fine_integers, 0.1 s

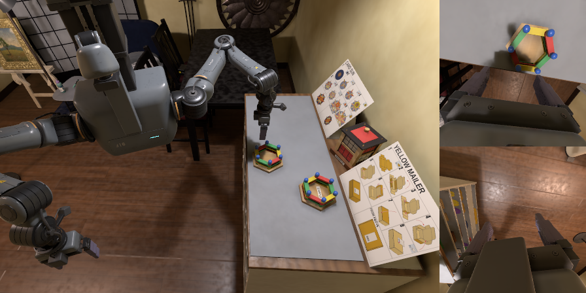R 463 -223 278, 0 0 -100, 0 -100 0, 94. L 48 559 181, -1 1 -100, 94 -34 -1, 94. Base. Camera 804 153 1011, -65 16 -75, 28 96 -4
46319,-22259,27765,31410,-9,0,9400,4766,55928,18082,-25588,-18058,30,9400,0,0,0

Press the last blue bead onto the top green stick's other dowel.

done
